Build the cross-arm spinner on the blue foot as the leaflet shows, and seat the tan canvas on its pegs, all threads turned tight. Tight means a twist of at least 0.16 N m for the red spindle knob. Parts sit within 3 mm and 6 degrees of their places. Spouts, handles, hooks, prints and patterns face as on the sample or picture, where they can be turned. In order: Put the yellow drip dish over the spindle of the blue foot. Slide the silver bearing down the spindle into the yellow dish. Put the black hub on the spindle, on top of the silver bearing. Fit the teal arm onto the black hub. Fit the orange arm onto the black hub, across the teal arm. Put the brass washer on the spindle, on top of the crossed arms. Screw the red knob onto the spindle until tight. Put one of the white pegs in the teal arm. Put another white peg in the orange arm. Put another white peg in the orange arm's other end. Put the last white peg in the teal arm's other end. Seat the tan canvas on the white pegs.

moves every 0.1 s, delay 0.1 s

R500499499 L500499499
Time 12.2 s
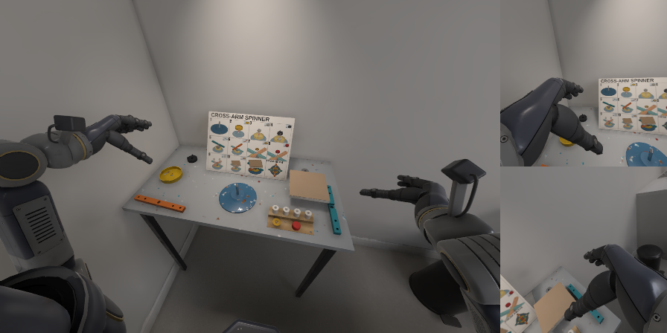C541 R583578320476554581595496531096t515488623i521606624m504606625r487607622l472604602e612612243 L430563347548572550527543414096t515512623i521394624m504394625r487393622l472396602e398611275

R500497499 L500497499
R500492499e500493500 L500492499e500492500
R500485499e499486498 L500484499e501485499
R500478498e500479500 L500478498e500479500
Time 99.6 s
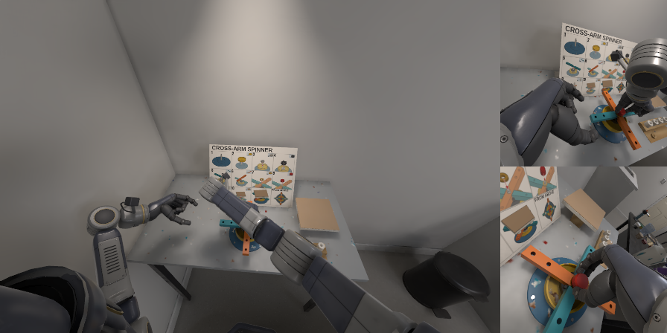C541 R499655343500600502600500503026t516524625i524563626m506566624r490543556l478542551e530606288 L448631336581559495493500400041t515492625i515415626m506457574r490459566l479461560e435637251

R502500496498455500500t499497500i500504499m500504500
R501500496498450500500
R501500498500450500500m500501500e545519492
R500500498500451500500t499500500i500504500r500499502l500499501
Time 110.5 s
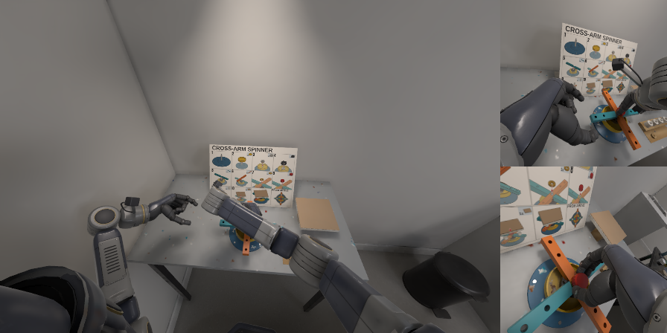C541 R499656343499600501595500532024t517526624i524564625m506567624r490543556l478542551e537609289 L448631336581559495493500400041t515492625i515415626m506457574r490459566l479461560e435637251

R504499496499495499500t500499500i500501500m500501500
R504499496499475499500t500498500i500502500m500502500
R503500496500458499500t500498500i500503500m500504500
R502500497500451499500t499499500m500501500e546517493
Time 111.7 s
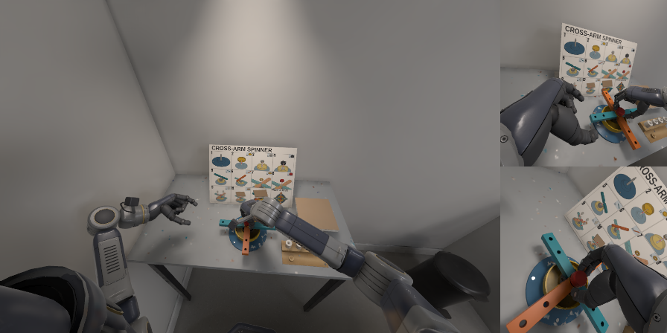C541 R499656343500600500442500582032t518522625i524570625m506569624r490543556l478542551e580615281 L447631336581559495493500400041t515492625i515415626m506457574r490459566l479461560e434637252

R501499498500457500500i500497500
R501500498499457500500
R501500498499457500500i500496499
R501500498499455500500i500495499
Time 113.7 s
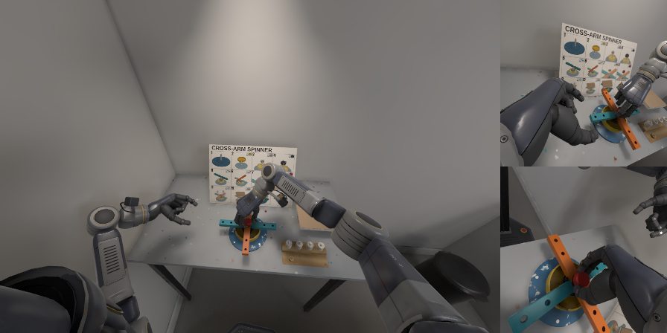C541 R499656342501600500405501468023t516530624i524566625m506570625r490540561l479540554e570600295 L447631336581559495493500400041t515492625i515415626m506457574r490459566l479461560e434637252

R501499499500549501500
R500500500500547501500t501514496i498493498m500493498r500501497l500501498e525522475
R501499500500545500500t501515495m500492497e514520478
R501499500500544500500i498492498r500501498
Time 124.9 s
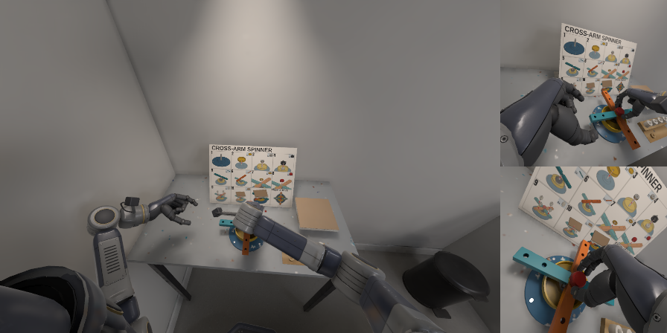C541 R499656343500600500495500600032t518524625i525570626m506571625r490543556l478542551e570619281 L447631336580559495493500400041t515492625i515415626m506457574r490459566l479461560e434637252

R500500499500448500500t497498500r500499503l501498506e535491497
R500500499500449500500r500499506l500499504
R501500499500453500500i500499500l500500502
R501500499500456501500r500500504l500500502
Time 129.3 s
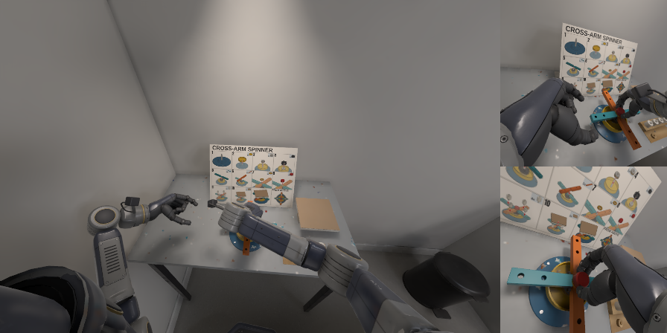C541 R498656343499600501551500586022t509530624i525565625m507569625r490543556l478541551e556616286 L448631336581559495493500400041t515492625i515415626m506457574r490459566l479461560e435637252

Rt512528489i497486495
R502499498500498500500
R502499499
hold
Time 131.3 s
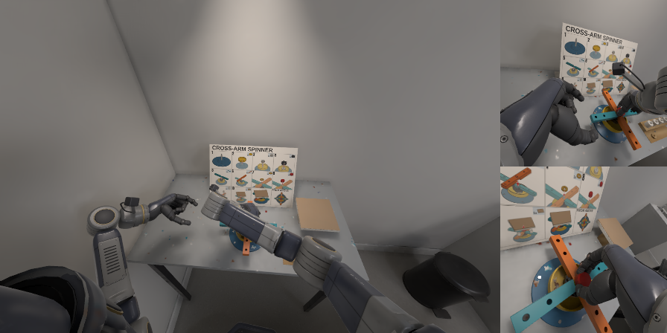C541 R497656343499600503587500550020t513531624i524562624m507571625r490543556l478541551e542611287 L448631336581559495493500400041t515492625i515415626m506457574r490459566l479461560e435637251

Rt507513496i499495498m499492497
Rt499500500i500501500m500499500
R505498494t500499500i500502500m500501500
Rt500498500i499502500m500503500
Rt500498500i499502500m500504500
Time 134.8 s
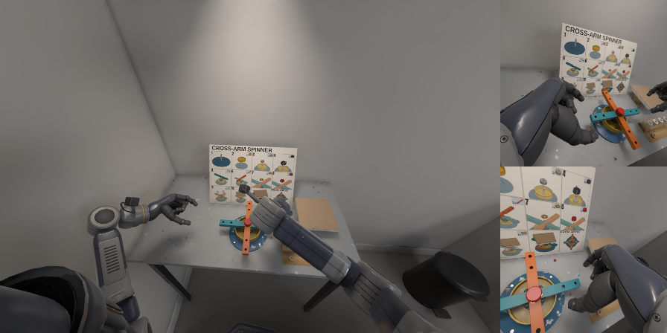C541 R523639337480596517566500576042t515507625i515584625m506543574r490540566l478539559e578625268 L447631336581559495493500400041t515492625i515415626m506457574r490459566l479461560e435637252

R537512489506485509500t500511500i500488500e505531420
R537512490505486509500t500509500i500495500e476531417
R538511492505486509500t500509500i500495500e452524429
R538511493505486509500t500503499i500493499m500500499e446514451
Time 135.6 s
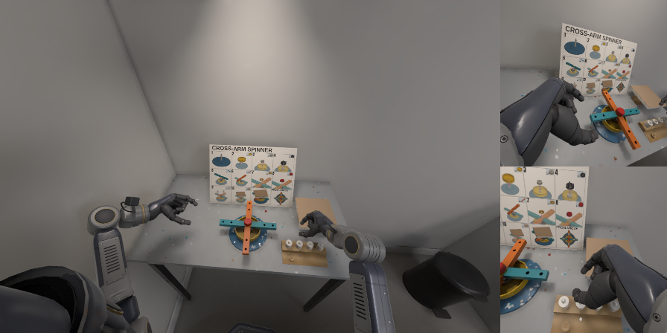C541 R554650331446583514527501596015t515525624i515567625m506544574r490540566l478539559e562639228 L447631337581559495493500400041t515492625i515415626m506457574r490459566l479461560e434637252

R538512492502485510500t500496501i499505501m500500501r500500501l500500501
R537512492501485510500r500500501
R535511493501486510500
R530509494501488509500
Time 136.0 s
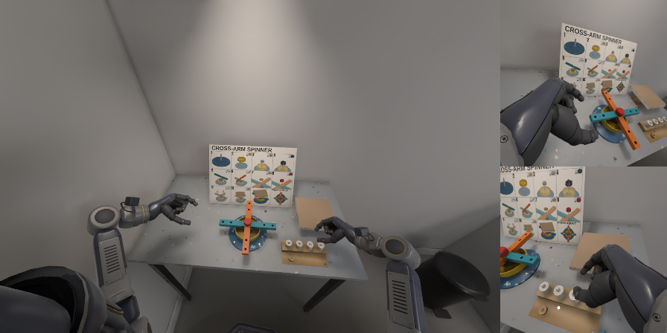C541 R570655327432573502505501600016t515525624i515568625m506544574r490540566l478539560e579635231 L447631336580559495493500400041t515492625i515415626m506457574r490459566l479461560e434637252

R525507495500490508500
R518505496500493506500
R510502497500496503500
R504500498
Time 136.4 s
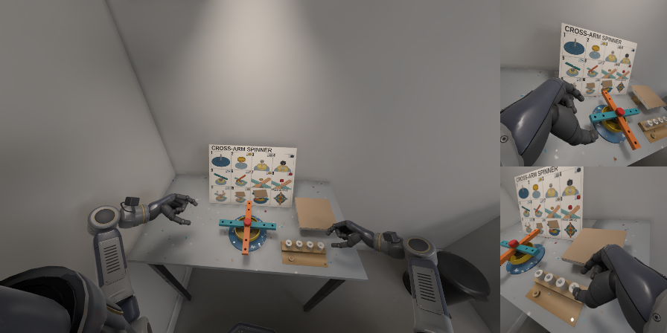C541 R579658325425565493491500600017t515524624i515569625m506544574r490540566l478539560e588631234 L447631336580559495493500400041t515492625i515415626m506457574r490459566l479461560e434637252

hold
R499500499
hold
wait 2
R498499499
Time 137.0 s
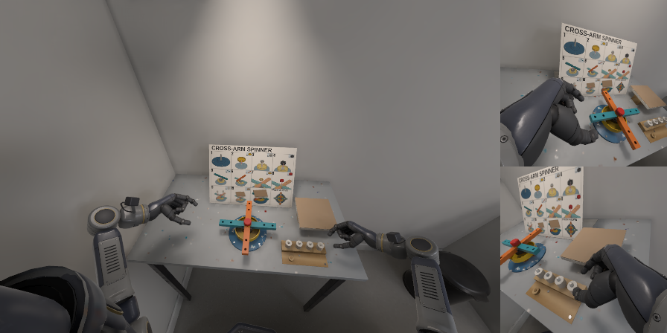C541 R580658325425565493491501600017t515524624i515569625m506544574r490540566l478539560e588631234 L447631336580559495493500400041t515492625i515415626m506457574r490459566l479461560e434637252

hold
hold
R498501499
R494506499
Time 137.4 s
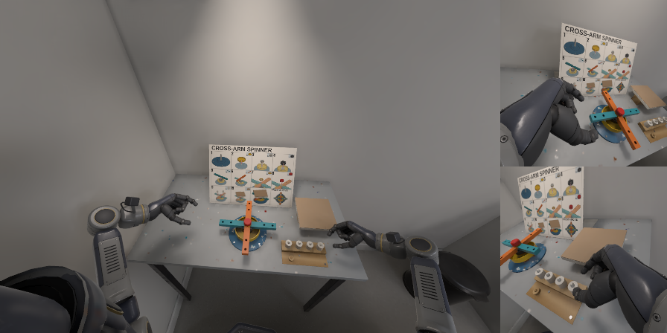C541 R580658325425565493491501600017t515524624i515569625m506544574r490540566l478539560e588632234 L447631336580559495493500400041t515492625i515415626m506457574r490459566l479461560e434637252

R489513499
R486519498e492504497
R484522498
R487519498
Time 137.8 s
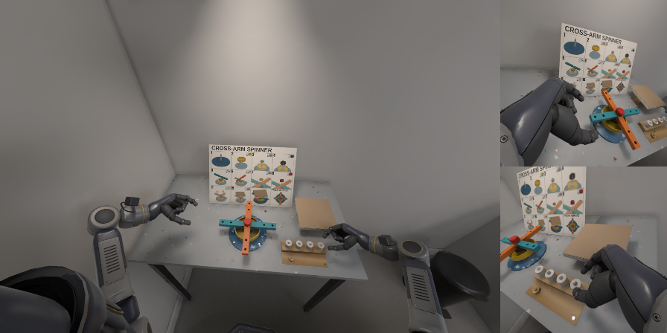C541 R575664325424565492491501600017t515524624i515569625m506544574r490540566l478539560e584633233 L447631336580559495493500400041t515492625i515415626m506457574r490459566l479461560e434637252

R492514498t500504500i500496500
R497508499t500505500i500495500
R499503499t500505500i500495500
Rt500504500i500495500
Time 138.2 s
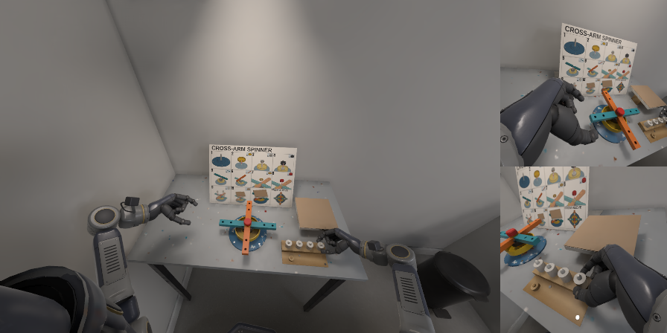C541 R572670324425565492491501600013t515527624i515566625m506544574r490540566l478539560e582634233 L447631336580559495493500400041t515492625i515415626m506457574r490459566l479461560e434637252

Rt501510497i502490497m500500499r500500499l501500499
Rt502521493i504479492m500500497r500500497l501500497
Rt503530488i505471487
R500498499m500500497r500500497l501500497
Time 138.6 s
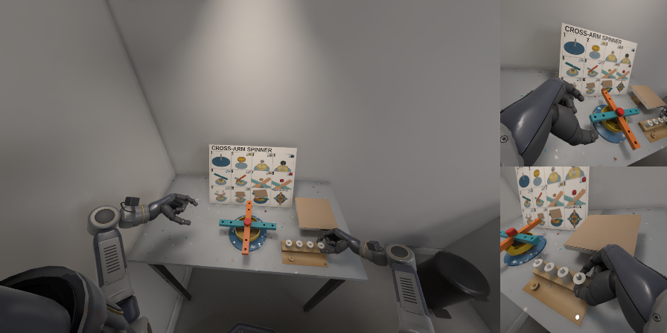C541 R572670324425565492491501600009t515530624i517563625m506544572r490540564l479539557e582634233 L447631336580559495493500400041t515492625i515415626m506457574r490459566l479461560e434637252

R500492499i504471487m500500497r500500497l501500497
R499484499500499500500m500500497r500500497
R496474500t504529488m500500497r500500497l500500498
R492465502500499500500m500500497r500500497l500500498
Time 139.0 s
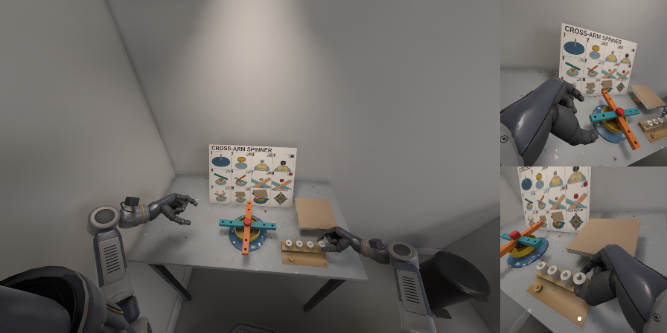C541 R571663324425565492490501599009t515530624i515563625m506544568r490540561l479539554e582634233 L447631336580559495493500400041t515492625i515415626m506457574r490459566l479461560e434637252

R488458502500499500500
R484454503500498500500m500500497r500501498l500501498e511495503
R476457505500497500500e513494506
R467464507500496500500m500500497r500501498l500501499
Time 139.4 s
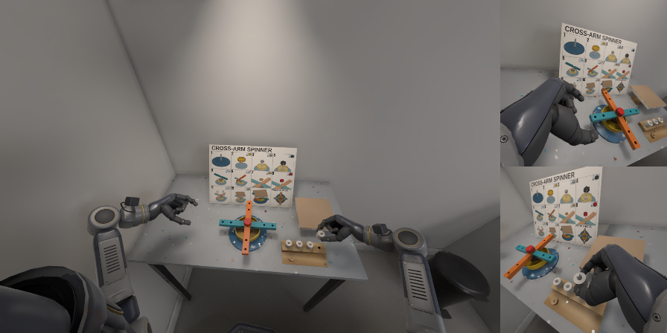C541 R564645326425566489487501599009t515530624i515563625m506544565r490541558l479540552e586632234 L447631336580559495493500400041t515492625i515415626m506457574r490459566l479461560e434637252

R459473509500496500500
R454481510500495500500
R452488510500495501500m500501499r499501499l500501499
R451492510500495501500e503496519
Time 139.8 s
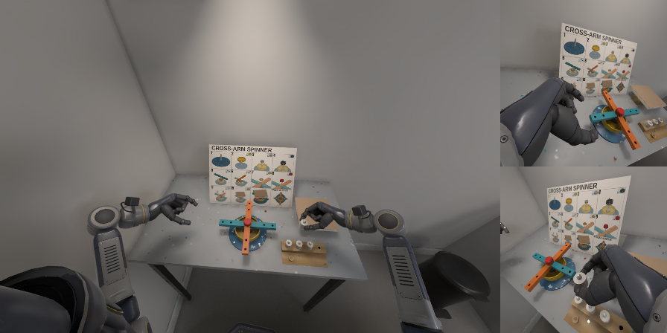C541 R544636331426566484479502598009t515530624i515563625m506544563r490541557l478541551e587631241 L447631336580559495493500400041t515492625i515415626m506457574r490459566l479461560e434637252

R451495511501495500500
R452497511501495500500r500502499
R452500510500495500500
R452501510500495500500
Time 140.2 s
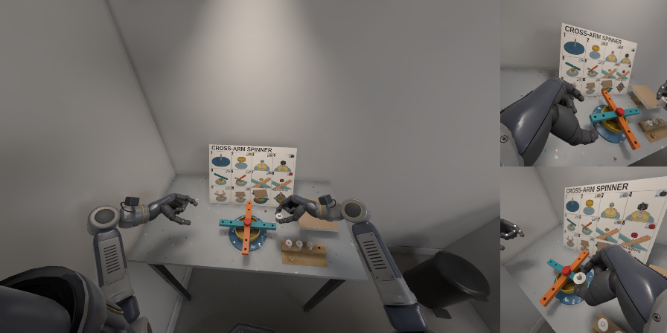C541 R522634335428566477471502596009t515530624i515563625m507545562r490543556l478541551e588629252 L447631336580559495493500400041t515492625i515415626m506457574r490459566l479461560e434637252

R453503510501495500500e495492528
R454505510501496500500e493491528
R456509510500496500500e489492527
R458512509500496501500e486493525
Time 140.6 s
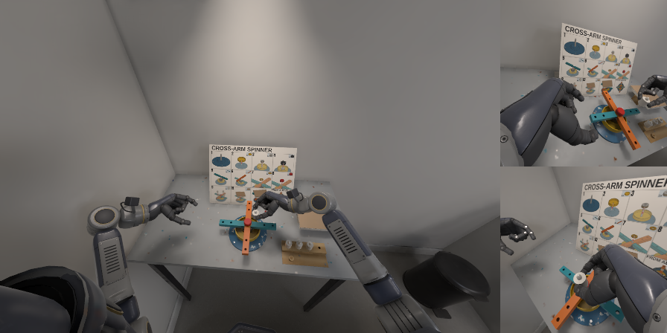C541 R502637340431566472464502593009t515530624i515563625m507545562r490543555l478541551e584625264 L447631336580559495493500400041t515492625i515415626m506457574r490459566l479461560e434637252

R462515509501496501500
R465519508501497500500
R471522507500498500500
R477524505500498500500
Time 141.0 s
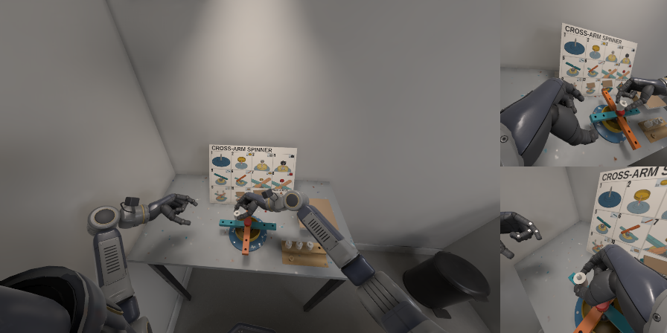C541 R486645343432566468458502591009t515530624i515563625m507545562r490543555l478541551e577623273 L447631336580559495493500400041t515492625i515415626m506457574r490459566l479461560e434637252

R486520503501498500500
R493514501
R498507500
hold
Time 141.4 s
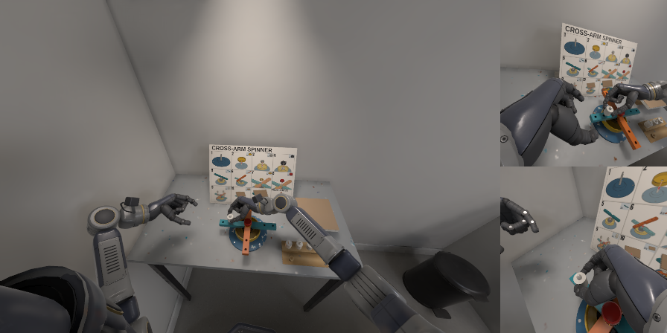C541 R481652345433566467457501590009t515530624i515563625m507545562r490543555l478541551e573623275 L447631336581559495493500400041t515492625i515415626m506457574r490459566l479461560e434637252

hold
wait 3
R502499498
hold
R501499499
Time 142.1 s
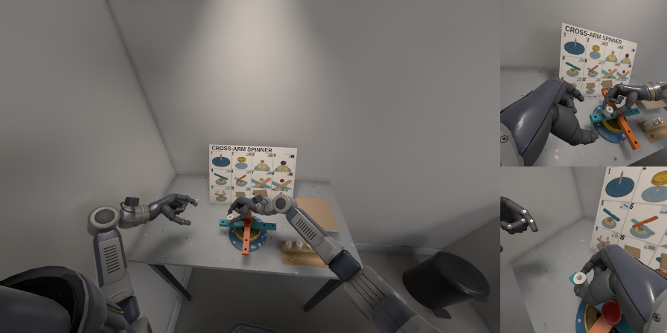C541 R481652345433566467457501590009t515530624i515563625m507545562r490543555l478541551e573623274 L447631336581559495493500400041t515492625i515415626m506457574r490459566l479461560e434637252

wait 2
R500500500
R500501500
R501501500500500501500
R501502499
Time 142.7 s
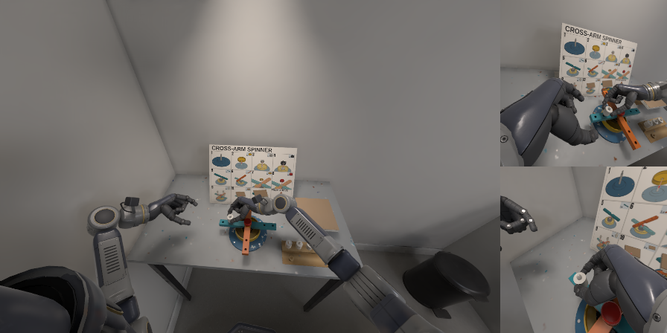C541 R481652345432566467457501590009t515530624i515563625m507545562r490543555l478541551e573623275 L447631336581559495493500400041t515492625i515415626m506457574r490459566l479461560e434637252

R501503499
R501503499
R500503499
R500504499
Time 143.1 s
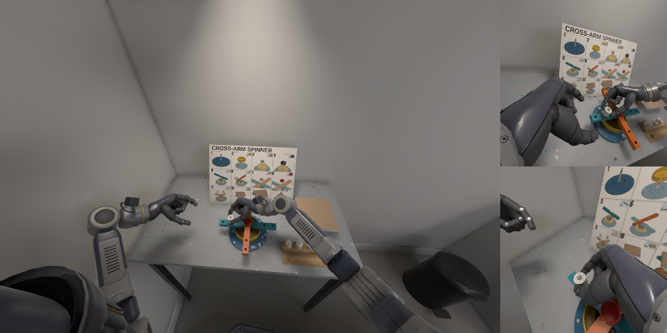C541 R481654345432565467457501590009t515530624i515563625m507545562r490543555l478541551e572624274 L447631336581559495493500400041t515492625i515415626m506457574r490459566l479461560e434637252

R501504499
R501504498
hold
hold
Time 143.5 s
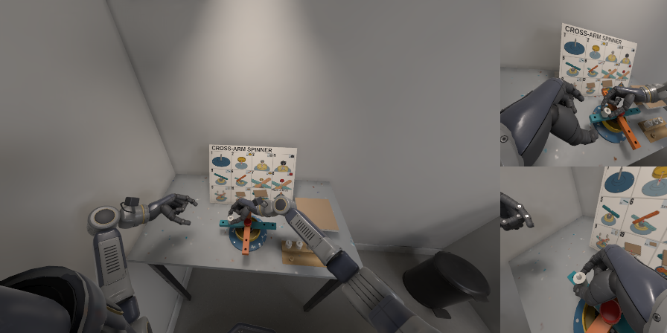C541 R481655345432565467457501590009t516530624i515563625m507545562r490543555l478541551e572624274 L447631336581559495493500400041t515492625i515415626m506457574r490459566l479461560e434637252

hold
R500505498
R499508498
R499510497
R500512497500499499500
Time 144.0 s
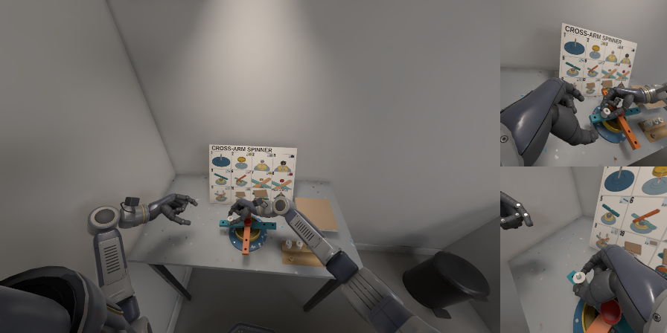C541 R481657345432565467457500590009t518530624i515563625m507545562r490543555l478541551e571624274 L447631336581559495493500400041t515492625i515415626m506457574r490459566l479461560e434637252

R500513497t499528488
R499512497
R500511497
R500512497t500530488
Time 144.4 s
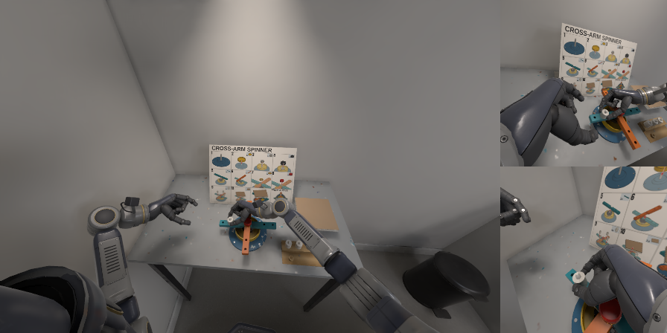C541 R481659346432565467457500590009t519529624i516562625m507545562r490543555l478541551e570624274 L447631337580559495493500400041t515492625i515415626m506457574r490459566l479461560e434638252

hold
hold
R500506497
R500502497e504499502
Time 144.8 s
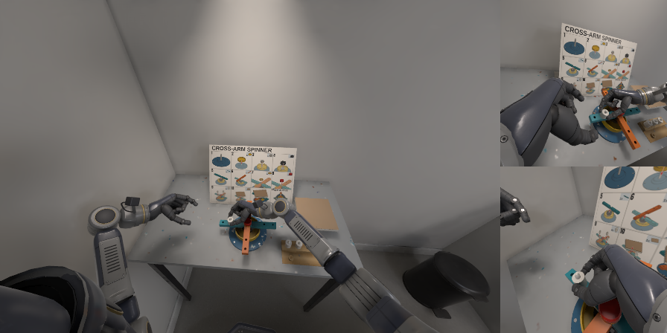C541 R481659346431565467457499590009t519529624i516562625m506545562r490543555l478541551e570624275 L447631337580559495493500400041t515492625i515415626m506457574r490459566l479461560e434638253

R500499497e504498502
R501498497t500523492i503478492
R500498497t500508498i501492498
R500498498t502499500i501500500
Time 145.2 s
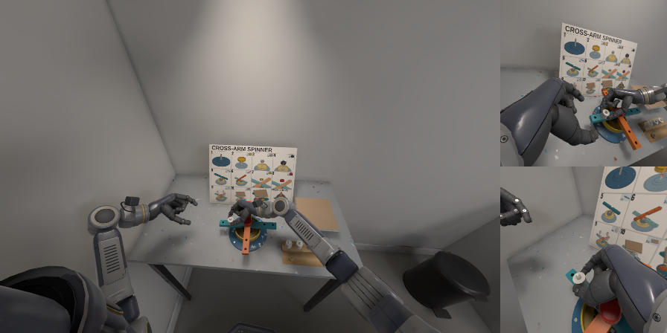C541 R481658345432566467456500590010t517529624i515563625m507545562r490543555l478541551e572624274 L447631336581559495493500400041t515492625i515415626m506457574r490459566l479461560e434637252

Rt502498500i501502500
Rt502497500i501503500
hold
hold
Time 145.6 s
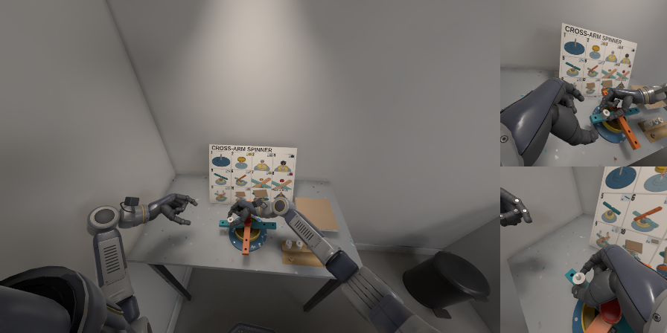C541 R481657345432566467456501590015t519526624i516566625m507545562r490543555l478541551e572624274 L447631336581559495493500400041t515492625i515415626m506457574r490459566l479461560e434637252

R503490499t498499500i499501500m500499504r500499502l500499501
R509481499t497499500i499502500m500499506r500498506l501498505
R524480496500502500500m500500506r500499504l500499504
R538483492500504500500t498500500m500500504r500497504l501499506
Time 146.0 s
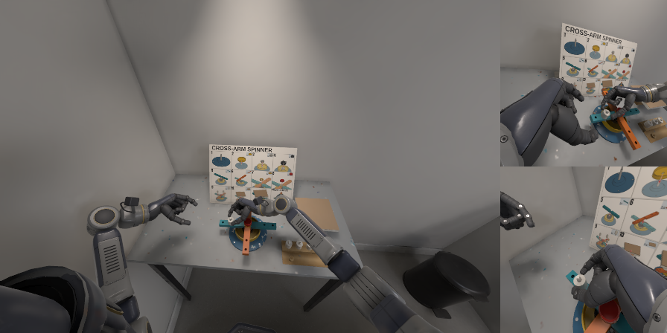C541 R484652345432566467457501590016t517525624i516568625m507544567r490542559l478540554e575624272 L447631336581559495493500400041t515492625i515415626m506457574r490459566l479461560e434637252

R547487488500505501500r500498504e521510471
R550490486500506501500m500500502l501499504e519510468
R551493486500506500500m500500502r500500502l500500502
R551495486500505500500m500500502r500500502
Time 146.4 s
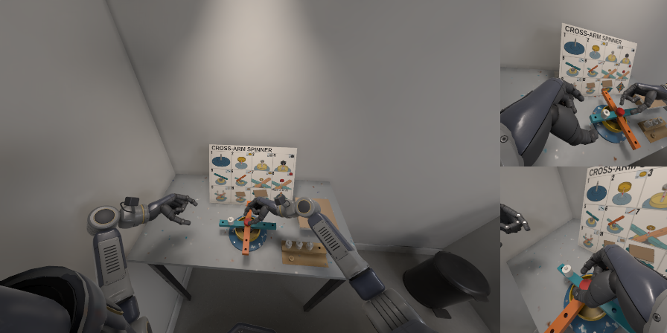C541 R504647340429565473465500594017t516525624i515569625m507544570r490539564l479539559e583629258 L447631336581559495493500400041t515492625i515415626m506457574r490459566l479461560e434637252

R551497487500505500500m500500502
R552498487499506500500m500500502r500501501
R552501487499505500500m500500502r500501501e503505475
R552504487500505500500e502503477
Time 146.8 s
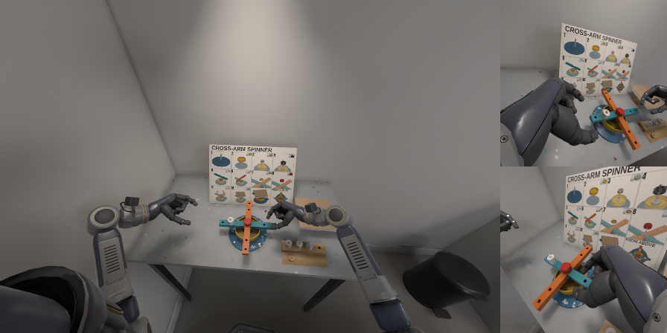C541 R527646335427565480474501597017t516525624i515569625m507544573r490540565l478539559e584632245 L447631336581559495493500400041t515492625i515415626m506457574r490459566l479461560e434637252

R551507486500505500500e499503479
R550510486500505500500e498503482
R549514487500505500500
R547515488500505500500
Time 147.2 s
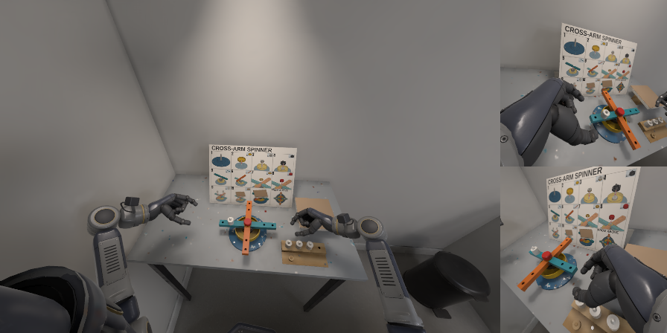C541 R549650330425565486482500598017t516525624i515569625m507544574r490540566l478539559e582634236 L447631336581559495493500400041t515492625i515415626m506457574r490459566l479461560e434637252

R542515489500505500500
R535514490499504500500
R525510493
R516506496500502500500
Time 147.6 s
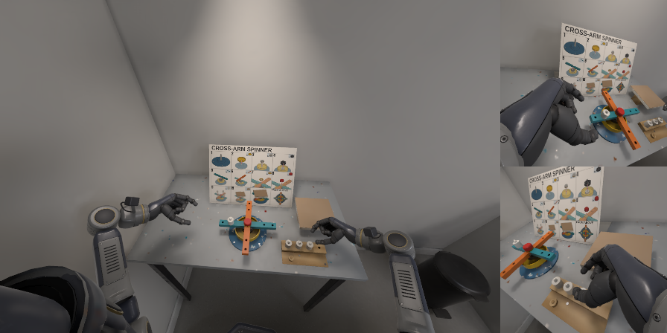C541 R565656327424565491489501599017t516525624i515569625m507544574r490540566l478539559e582634234 L447631336580559495493500400041t515492625i515415626m506457574r490459566l479461560e434637252

R508503498
hold
hold
hold
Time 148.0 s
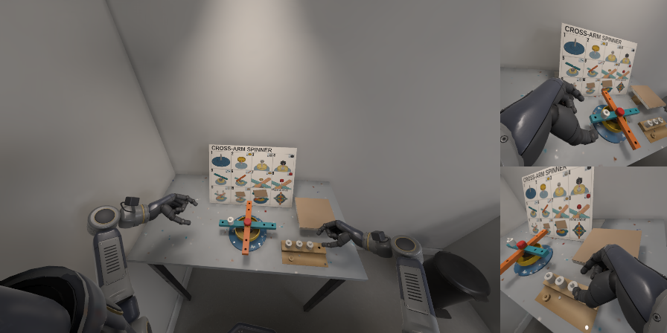C541 R569658326424565492491501600017t516525624i515569625m507544574r490540566l478539559e582634233 L447631336580559495493500400041t515492625i515415626m506457574r490459566l479461560e434637252

hold
hold
R499500499
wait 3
R494506499
R489514498
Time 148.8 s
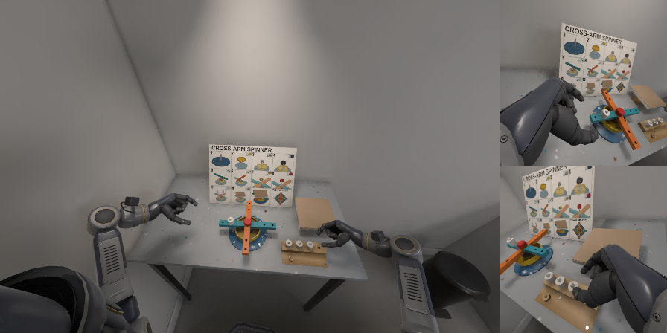C541 R568659326424565492491501600017t516525624i515569625m507544574r490540566l478539559e581634233 L447631336580559495493500400041t515492625i515415626m506457574r490459566l479461560e434637252

R485520498e491503496
R484522498
R488519498
R493514498t500503500i500497500
